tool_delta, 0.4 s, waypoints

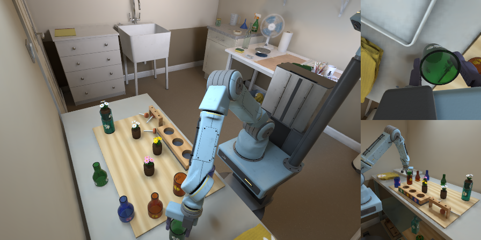R 61 693 272, -11 93 -34, -95 0 30, 57. Base. Camera 762, 4 62 78, 100 -6 0

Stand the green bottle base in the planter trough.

R509503450500500500494 B500500500
